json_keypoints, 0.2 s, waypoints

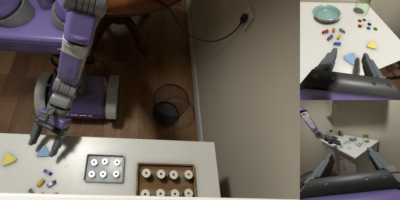R 307 -355 1049, 68 73 -7, 73 -68 7, 94. L 542 96 906, 73 -35 -58, -43 -90 0, 71. Camera 714 386 1639, -45 7 -89, -2 100 9
{"right": {"points": [224.7, -442.0, 1057.6, 265.1, -316.1, 1044.9, 348.3, -393.6, 1053.5]}, "left": {"points": [453.9, 138.2, 975.7, 522.3, 54.7, 906.3, 561.6, 136.8, 906.0]}}

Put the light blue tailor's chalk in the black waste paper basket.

{"right": {"points": [224.4, -441.7, 1058.2, 264.9, -315.8, 1045.5, 348.0, -393.2, 1054.1]}, "left": {"points": [464.3, 131.1, 951.7, 535.8, 54.6, 882.3, 568.3, 121.1, 882.0]}}
